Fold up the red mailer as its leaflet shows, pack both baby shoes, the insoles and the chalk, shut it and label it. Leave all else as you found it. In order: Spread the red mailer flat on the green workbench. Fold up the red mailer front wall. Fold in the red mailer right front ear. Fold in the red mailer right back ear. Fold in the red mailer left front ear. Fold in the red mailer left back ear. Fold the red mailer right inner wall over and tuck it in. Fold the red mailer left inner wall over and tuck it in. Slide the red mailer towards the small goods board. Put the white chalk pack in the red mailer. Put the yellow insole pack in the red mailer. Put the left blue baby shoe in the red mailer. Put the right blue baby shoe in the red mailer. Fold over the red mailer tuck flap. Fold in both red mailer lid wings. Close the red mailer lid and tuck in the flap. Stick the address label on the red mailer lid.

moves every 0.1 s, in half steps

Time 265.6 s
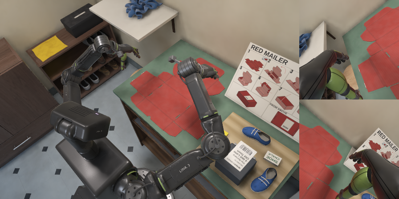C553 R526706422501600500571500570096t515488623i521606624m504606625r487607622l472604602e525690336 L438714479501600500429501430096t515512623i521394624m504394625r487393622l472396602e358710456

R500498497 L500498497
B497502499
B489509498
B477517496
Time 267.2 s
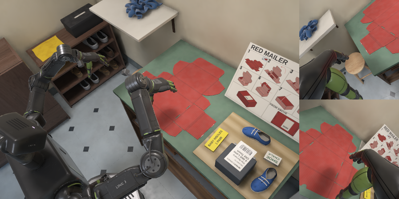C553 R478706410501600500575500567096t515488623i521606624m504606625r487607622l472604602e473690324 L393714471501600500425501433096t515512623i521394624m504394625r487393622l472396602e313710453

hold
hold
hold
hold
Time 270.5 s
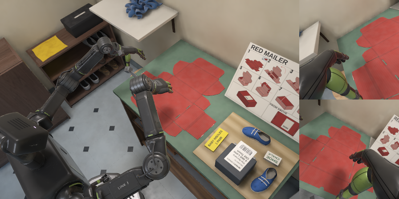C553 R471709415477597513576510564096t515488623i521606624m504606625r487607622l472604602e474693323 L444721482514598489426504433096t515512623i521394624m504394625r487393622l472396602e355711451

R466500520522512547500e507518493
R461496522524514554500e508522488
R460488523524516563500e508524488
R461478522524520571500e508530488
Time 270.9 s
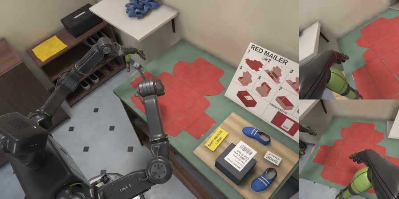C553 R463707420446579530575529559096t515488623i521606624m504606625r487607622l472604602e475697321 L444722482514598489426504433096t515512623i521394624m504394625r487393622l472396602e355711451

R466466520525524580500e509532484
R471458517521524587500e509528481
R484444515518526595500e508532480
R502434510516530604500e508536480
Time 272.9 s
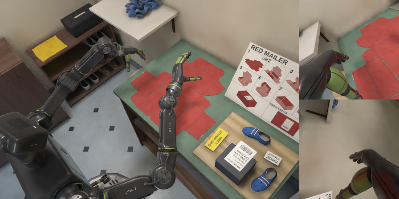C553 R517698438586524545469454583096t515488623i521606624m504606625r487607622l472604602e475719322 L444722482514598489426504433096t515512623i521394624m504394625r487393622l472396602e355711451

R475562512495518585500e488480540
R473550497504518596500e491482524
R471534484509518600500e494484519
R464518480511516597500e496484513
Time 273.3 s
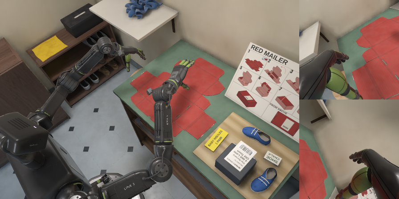C553 R511709437560571537512446583096t515488623i521606624m504606625r487607622l472604602e473716328 L444722482514598489426504433096t515512623i521394624m504394625r487393622l472396602e355711451

R457510479510514590500e499482510
R458502475507514585500e500482506
R466500466502514578500e503484500
R486504447495516568500e508486485
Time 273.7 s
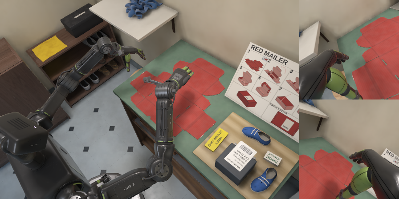C553 R500712432509592537553464577096t515488623i521606624m504606625r487607622l472604602e473713328 L444721482514598489426504433096t515512623i521394624m504394625r487393622l472396602e355711451

R519512423487518553500e514490470 Le506504497
R552520404483518530500
R569528401481516512500
R567524412480514501500
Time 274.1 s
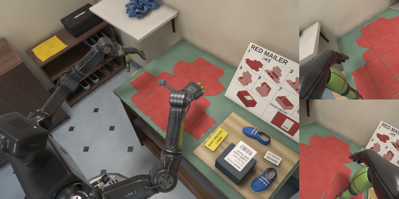C553 R510718410489596525571490570096t515488623i521606624m504606625r487607622l472604602e477712319 L444721482514598489426504433096t515512623i521394624m504394625r487393622l472396602e355711450

R556520424482512499500
R544514437486508498500
R532510450489506498500
R521508465493504499500
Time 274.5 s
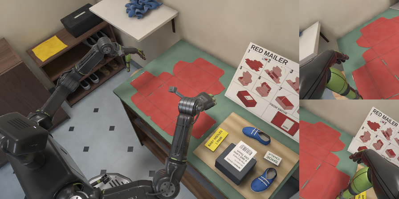C553 R519721397491598516575496566096t515488623i521606624m504606625r487607622l472604602e479712312 L444721482514598489426504433096t515512623i521394624m504394625r487393622l472396602e355711450

R511502483496502499500
hold
R499498499
hold
L499498499
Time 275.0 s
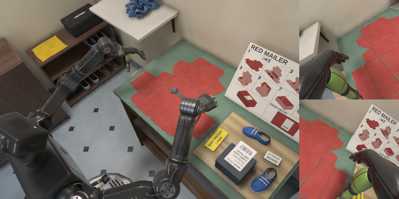C553 R521722396491598515575497566096t515488623i521606624m504606625r487607622l472604602e479712311 L444722482514598490426504433096t515512623i521394624m504394625r487393622l472396602e355711450

hold
hold
R497496497
hold
R497496497
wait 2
R499500501t500501500i500499500m500499500r500499500l500499500 L501500499t500499500i500501500m500501500r500501500l500501500
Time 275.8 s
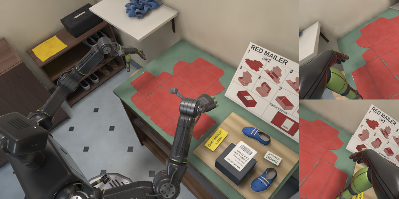C553 R520721396491598515575497566096t515488623i521606624m504606625r487607622l472604602e479712311 L444722482514598489426504433096t515512623i521394624m504394625r487393622l472396602e355711450

R501512511496500499500t500504501i500498501r500497500l500498501 L510512501500500506500t500496501i500502501r500503500l500502501
R505526521490500499500t500512503i500494502m500496501r500495500l500497502 L521526503503502511500t500488503i500506502m500504500r500505500l500503502
R508532527487498499500t500506501i500496501m500499500 L527532503503502511500t500494501i500505501m500501500
R508534527489498498500t500511502i500493502m500498500r500495500l500496502 L526532505503500511500t500489502i500507501m500502500r500505500l500504502
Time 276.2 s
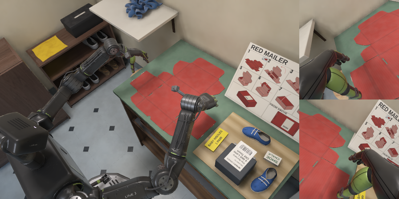C553 R522728400491599508575501567089t515497625i521599626m504604626r488602622l472601604e477711316 L449728483507599491425499434089t515503625i521401626m504396625r488398622l472399604e360711448

R505532527489500498500t500499499i500499499m500497499r500497500l500498501 L526530505505500513500t500501499i500501499m500505500
R505534524489500498500t500500499i500502499m500496500r500495500l500498501 L527532503505500513500t500500499r500505500
R505538524489500498500m500495500 L527538503505500510500i500495498m500505500
R505548524489500498500t500501499i500504498m500495500r500497500 L524546503505502510500t500499500i500495498m500505500r500503500l500502501
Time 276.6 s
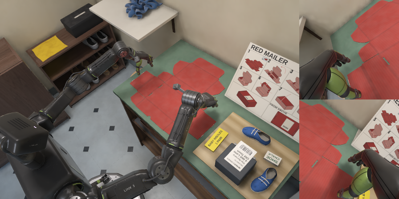C553 R524736406493600499575506566084t515498624i521595627m504599625r488597622l472599605e474710325 L455736485498600494425494434084t515502624i521405627m504402625r488403622l472401605e369710444

R504566520493500496500t500501500i500504498m500495500l500499501 L517566502503502508500i500496498
R503578511494500497500i500504498l500498501 L510578501502500504500i500494498m500501500
R500554503t500506501i500505499 L504554498t500490501i500496499m500501500
Rt500513501i500502500m500498500 Lt499500500i500495498
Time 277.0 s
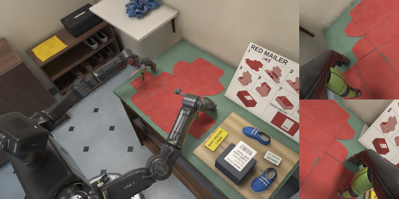C553 R524749408493600495575508566081t515500625i521596627m504595625r488596622l472596606e472715329 L457750485494600494425492434080t515500625i521404627m504405625r488404622l472403606e373715441

Rt500499500i500504498m500499500 Lt500502499i500497498
hold
R499498499i500500499m500501500
Ri500497500 Li501496498
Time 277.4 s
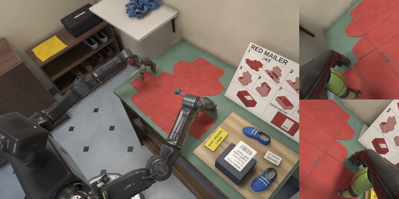C553 R524749408494600495575508566082t515499625i521598626m504595625r488596622l472596607e472715329 L457749485494600495425492434081t515501624i520405627m504405625r488404622l472403606e373715441

Li501496498
L497496497t500493501i500494499m500502500
Lt500483501i500499500m500504500
Lt500501500i500497498m500499500
Li500500499m500498500
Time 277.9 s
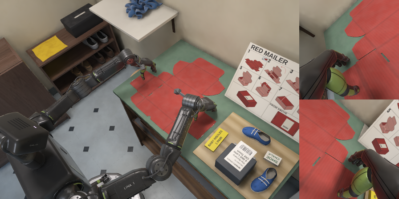C553 R524749408494600495575508566081t515499625i521595626m504595625r488596622l472596607e472715329 L457749485494600495425492434071t515491625i521402627m504408625r488404622l472403606e373715441

Li500498499
R501504496 L501504496
R508516494 L505516491
R510520492 L505520491
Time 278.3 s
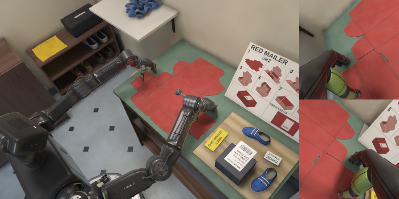C553 R525751408494600495575508566081t515499625i521595626m504595625r488596622l472596607e472716329 L457751484494600495425492434081t515501624i521405627m504405625r488404622l472403606e373716441

R503514494 L503514494
R498506496 L497506497t500495500i500494498m500501500
R497504500 L497506497t500486501i500498499m500503500
R490504493 L490506491t501479501i500503501m500506501
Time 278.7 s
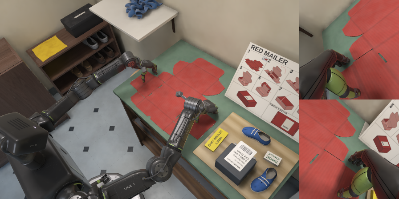C553 R526753407494600495575508566081t515499625i521595626m504595625r488596622l472596607e472717329 L458752484495600495425493434076t515496625i520405627m504406625r488404622l472403606e373717441

R475504480 L475506477t500505500i501498499m500499501l501501501
R465504468 L462504468i501499496
R460504464m500497501 L456506465i501498496l500501500
R460502464 L459504465
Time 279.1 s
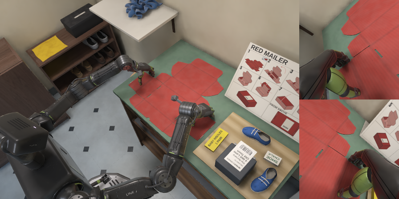C553 R520753402495600496575506566082t515499625i521596626m504597625r488596622l472596607e475722319 L452752478496600496425494434081t515499625i521405624m504402625r488404622l473406607e364722445

R460502464i501499500 L460504466
R460502464m500497500 L460504466i500501501m501504500
R460504464m500497500 L459504465i500501502
R462502465i500499500m500497500 L459504465m501505501
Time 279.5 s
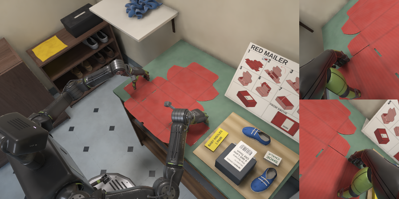C553 R513753396495600496575506566081t515499625i521596626m504596625r488596622l472596607e477727309 L445752472496600496425494434083t515501625i521404624m504402625r488404622l473408608e355726448

R462502465m500497500 L460502466i500501501m500505501
R460502466i500498499 L460502466
R462502465 L460504466m500505500
R462502465 L459504465
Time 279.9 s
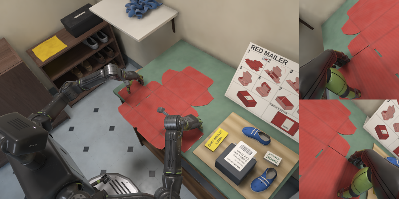C553 R505753388495600496575506566080t515499625i521594625m504594625r488596622l472596607e477729301 L437752465496600496425494434081t515501625i521405625m504404626r488404622l473408608e347729450

R460502466499498501500i500500501 L459502465
R468502473i500501501 L468502473i499500500
R484502485m500499501
hold
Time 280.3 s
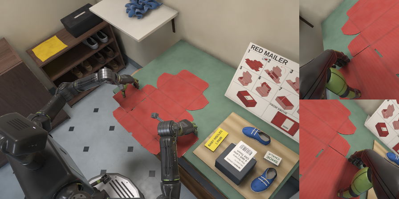C553 R498753382495600496574506567081t515499625i521595625m504594625r488596622l472596607e477731296 L430752459496600496425494434080t515501625i521405625m504407625r488404622l473408608e342730450

L499502499499500504500
Ri499500500 L497502497m499501500
hold
R507486498500502506500i500499500m500501500r500499500 L500486492t500501500i501499500m500499500r500499500l499496498
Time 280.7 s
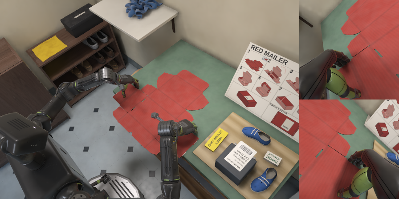C553 R498753382495600496574506567080t515499625i521595625m504594625r488596622l472596607e477731296 L430752459495600496425493434080t515501625i520405625m504407625r488404622l473408608e343730450

R524458500505504513500 L505452477500502500500
R533446503511508518500t500503500m500499499l500499500 L515444454501504496500t500503500i501497500m500496500r500497500l499494497
R527458506514512523500t500507501i500497501m500497500 L523466424504506493500m500496500
R523474507517512526500t500502500i500499500m500499500r500499500 L530490408505508494500t500504500i500496500m500495500r500496500l500494497
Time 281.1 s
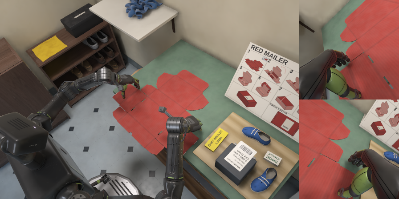C553 R503745384482598503577512563077t515502625i521594626m504593625r488595622l473593608e478727298 L434744449497600497423496436086t515504625i521403625m504404625r488402622l473406607e348728450

R522482509518512527500t500499500 L533498405507510493500m500496500l499494497
R522486509518512527500t500500499m500499500r500498500 L533500405507508493500t500504500i500496500m500495500r500496500l499494497
R519488509518512527500t500499500m499500500r500499500l499503499 L531500407504508493500l499494497e551502479
R519488509518514527500t500502500i500499500m500499500r500499500l499502499 L531498407504510493500t500504499i500497499m500496500r500496500l499494497
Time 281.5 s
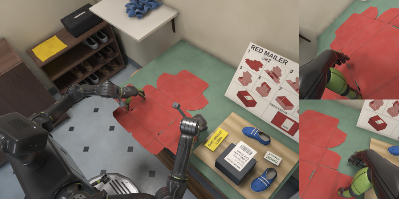C553 R507742386462591519579521558075t515503624i521593626m504592625r488593622l473592608e478727300 L441744429502600501419503441095t515508624i521397625m504398625r488398622l473402606e359729446

R519486509517514526500t500499500 L531498407505510491500l499494497
R517486508517512526500t500503500r500499500 L526512418507508493500t500503499i500498499m500497500r500497500
R516486509518512527500t500507500i500497500m500498500l500502499 L518536438507506493500
R517488511517514529500t500502500i500499500m500499500r500498500 L508542461509502487500
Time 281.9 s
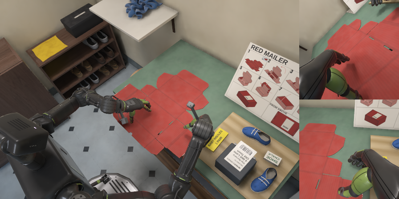C553 R511739389447577534579531554072t515505625i521592626m504592625r488593622l473590609e478728303 L448748411508599506416510446096t515511623i521400626m504395625r487394622l472397603e368732440

R517488511515514528500t500498500i500499500 L498528482516500479500
R515486511517512526500m500499500l499503499 L491514492522500476500
R515488511518512527500 L490510493523502475500
R516490509518514527500t500503500i500499500r500499500l499502499 L491508495523502475500e480514504
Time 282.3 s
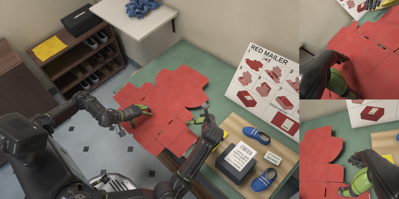C553 R515736392436559549576541551072t515503625i521591626m504590625r488591622l473591609e477728306 L448752409525595521420532450096t515512623i521400626m504394625r487394622l472397603e365738439

R516488509517514526500t500508500i500497500m500498500 L491508495523500475500e483512504
R515488511517512526500t500502500i500499500m500499500r500498500l500501500 L493506496519500479500t501500500
R515488511518512527500t500507500i500495500m500497500 L496502499509500490500
R516490512518512527500t500497500i500499500m500499500 Lt501499500
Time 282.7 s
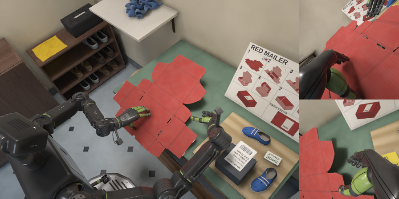C553 R518734395431540560572549549066t515508625i521589626m504589625r488590621l473590609e476728309 L447753408537587532425549455096t515512623i521400626m504394625r487394622l472396603e363740440

R516492518517514529500
R517498529514512523500l500499500
R518508546511508515500
R517514553508506510500 Lt500498500
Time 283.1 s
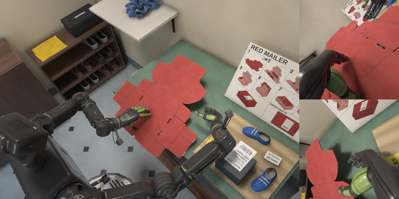C553 R523733402431518570566557550067t515506625i521588626m504588625r488589622l473590609e475725316 L447753408537587532425549455096t515512623i521400626m504394625r487394622l472396603e363740440

R507510534503504506500
R501502511 Lt500497500
Lt500496501
Lt501495501
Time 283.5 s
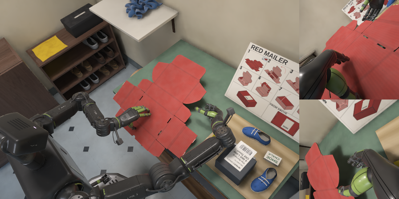C553 R524734406432515572565558550067t515506625i521588626m504588625r488589622l473590609e475721321 L447753408537587532425549455096t515511622i521400626m504394625r487394622l472396603e363740440

hold
hold
hold
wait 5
Lt500499501
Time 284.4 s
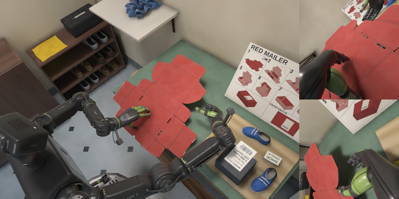C553 R524734406432515572565558549067t515506625i521588626m504588625r488589622l473590609e475721321 L447753408537587532425549455096t516508623i521400626m504394625r487394622l472396603e363740440

R493496502
R480492516500498500500
R463490534
R454490542
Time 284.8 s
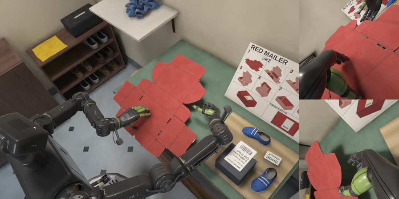C553 R521733410431515571565558550067t515506625i521588626m504588625r488589622l473590609e474724322 L447753408537587532425549455095t516507624i521400626m504394625r487394622l472396603e363740440

R456494539 Lt500500499
R461494537
R463496537t500499500r500499500e495510509 L497500500500500500500
R476502524501498499500t500504500i500498500m500499500 L499500501492500509500t499499500
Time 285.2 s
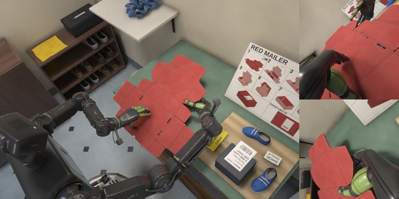C553 R512733419431515571565558550067t515506625i521588626m504588625r488589621l473590609e472729323 L447753408537587532425549455096t516508623i521399626m504394625r487394622l472396603e363740440

R492508509503500497500t500501500i500499500r500498500l500499501 L503500503484498518500m500501500r500501500
R500512500503500497500t500505500i500497500m500498500 L506498503483498522500
R501512499503500497500t500499500i500499500m500499500 L506498503481500523500t500501501
Ri500500499 L504498501481500523500t500503500
